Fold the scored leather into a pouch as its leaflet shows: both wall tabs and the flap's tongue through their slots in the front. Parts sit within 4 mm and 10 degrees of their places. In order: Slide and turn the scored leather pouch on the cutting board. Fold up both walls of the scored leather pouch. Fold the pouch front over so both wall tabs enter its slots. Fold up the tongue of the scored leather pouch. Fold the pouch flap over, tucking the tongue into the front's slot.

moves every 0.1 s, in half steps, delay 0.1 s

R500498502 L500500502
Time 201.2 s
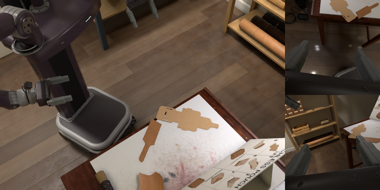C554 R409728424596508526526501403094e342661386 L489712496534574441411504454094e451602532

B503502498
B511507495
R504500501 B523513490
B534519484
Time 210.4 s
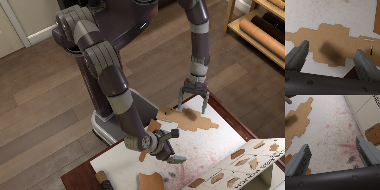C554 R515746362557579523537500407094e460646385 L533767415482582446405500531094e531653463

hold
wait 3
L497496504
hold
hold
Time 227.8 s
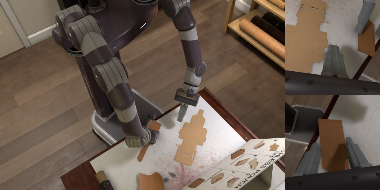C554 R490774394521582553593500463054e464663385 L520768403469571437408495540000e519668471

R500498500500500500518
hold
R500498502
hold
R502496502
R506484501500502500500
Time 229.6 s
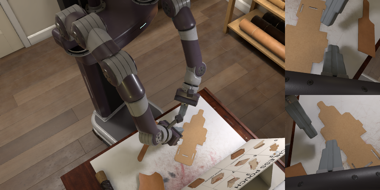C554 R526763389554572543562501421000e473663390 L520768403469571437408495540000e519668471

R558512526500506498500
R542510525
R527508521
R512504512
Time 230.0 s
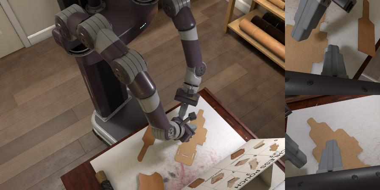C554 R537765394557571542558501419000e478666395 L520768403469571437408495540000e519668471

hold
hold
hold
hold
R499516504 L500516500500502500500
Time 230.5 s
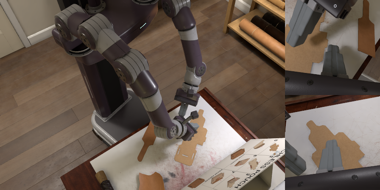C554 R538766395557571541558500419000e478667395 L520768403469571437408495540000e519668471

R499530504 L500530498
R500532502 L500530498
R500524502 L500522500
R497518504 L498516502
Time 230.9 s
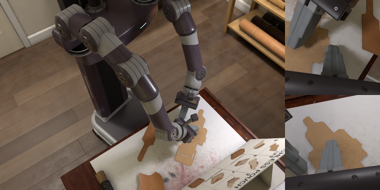C554 R538772395557571542558501419000e478673395 L520774402468571437409494541000e519674470

R497514504 L497512504
R498512502
hold
hold
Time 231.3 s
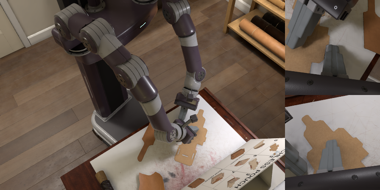C554 R538773395558570542558500419000e478675395 L520775403468570437409495540000e519676470

L504504501
R498512502 L506502499
L509500497
L511500496
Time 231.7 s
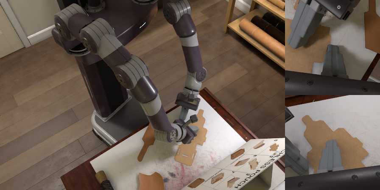C554 R538773395558570542558500419000e478675395 L521775402468570437409495541000e520676470

L511494496
L507488495
L507484495
L507484495
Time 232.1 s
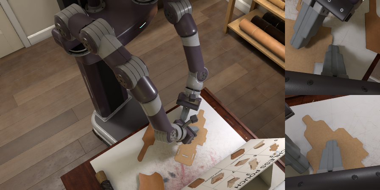C554 R538773395558570542558500419000e478675395 L522774402468571437409494541000e521675470

L507486495
L507488495
hold
L502494498
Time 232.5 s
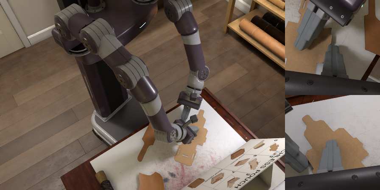C554 R538773395558570542558500419000e478675395 L523772402468571437409494541000e521673470

L499494506
L499492516
L519498532497500495500
L549502535495500491500
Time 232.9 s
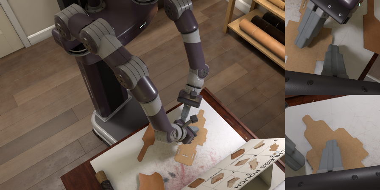C554 R538773395558570542558500419000e478675395 L524771405469571436409496540000e522672472

L579502515497500491500
L595500488
L595500464
L588498446
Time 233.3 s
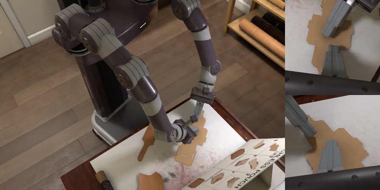C554 R538773395558570542558500419000e478675395 L542772404471571435409500541000e531676472

L569498443497500493500
L548500447496500489500
L518504452495498491500
L495508457
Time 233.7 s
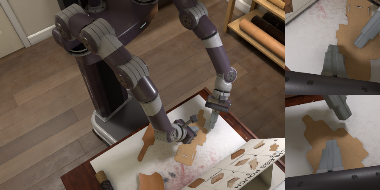C554 R538773395558570542558500419000e478675395 L553772393474571434409504541000e535683468

L489510470
L492512486
L495512495
L498510498500500500500
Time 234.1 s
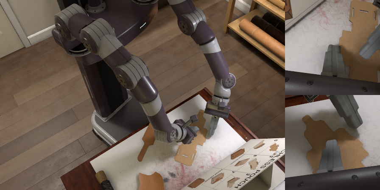C554 R538773395558570542558500419000e478675395 L552775389475571434409505541000e534687466

L500506500
hold
hold
L491502503
L485502504500502500500
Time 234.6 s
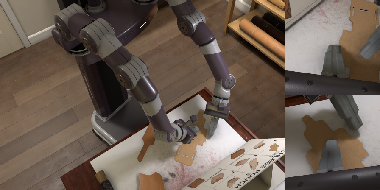C554 R538773395558570542558500419000e478675395 L552775389474570434409505541000e534688466

L483500505
L485500506502502500500
L489494504
L493488503
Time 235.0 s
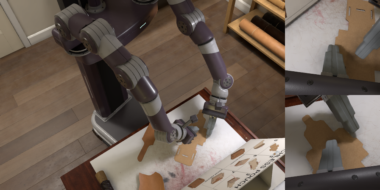C554 R538773395558570542558500419000e478675395 L549775389474571434409506541000e533686466

L491486503
L491488503
L491488505
L491490503
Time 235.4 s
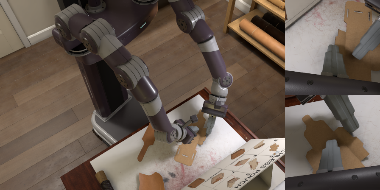C554 R538773395558570542558500419000e478675395 L549773390474571434409506542000e532683466

L493494503
L498496502
L506496503
L514494511
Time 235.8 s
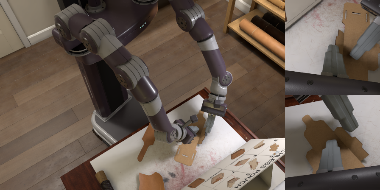C554 R538773395558570542558500419000e478675395 L548772390474571434409505542000e533682466

L515498533503500507500
L505502554504500511540
L483502552503500507540
L465500539501500504540
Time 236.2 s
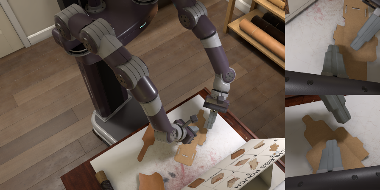C554 R538773395558570542558500419000e478675395 L550772398471571435409501542022e535679470

L459498525506502513540
L464498518512502522540
L478498510509502518519
hold
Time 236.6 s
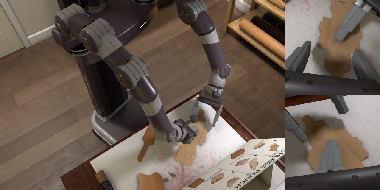C554 R538773395558570542558500419000e478675395 L542771403463570439410489542094e535677470

hold
hold
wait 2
L500500498
hold
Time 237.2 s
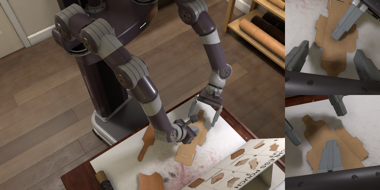C554 R538773394558570542558500419000e478675395 L542771403462570439410488542094e535677470

hold
L498500500
hold
L496500497
L491502482502498502500
L484504465503498507500
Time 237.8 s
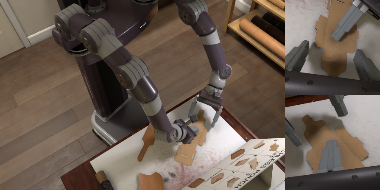C554 R538773394558570542558500419000e478675395 L542771402462570439410487542094e534678469

L482506462
L483506471e486522487
L483504483500500500500
L487502496
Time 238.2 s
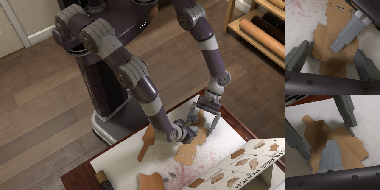C554 R538773394558570542558500419000e478675395 L538773395460570440410484541094e532681466

L489496502498500498500
L491492505497500495500
L491490505497500493500
L489492504497500493500
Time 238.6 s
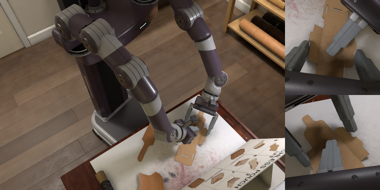C554 R538773394558570542558500419000e478675395 L536772395462570439410487541094e530679466

L487492506497502493500
L487494506499502496500
L487496506499502496500
L487500506497502495500
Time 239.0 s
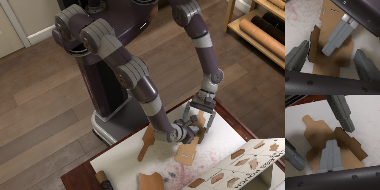C554 R538773394558570542558500419000e478675395 L534771396466571438409493541094e528676467

L489504504497500493500
L491508505497500493500
L493510503497500493500
L498514502497500493500
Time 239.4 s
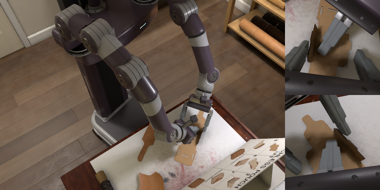C554 R538773394558570542558500419000e478675395 L532772397470571436409498542094e525676468

L504514499497500495500
L507512497
L511506496
L511500496
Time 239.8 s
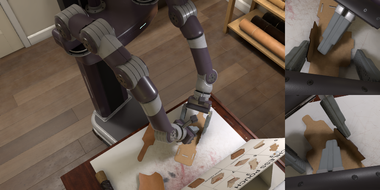C554 R538773394558570542558500419000e478675395 L533775396471571435409502542094e526679468

L511494496502500502500
L509490495
L511488494503500505500
L513490494503500509500
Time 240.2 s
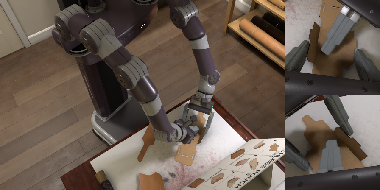C554 R538773394558570541558500419000e478675395 L535774396470571436409499542094e527679467

L515494492503500509500
L513496494503498507486
L509496497
L498498500499498496488
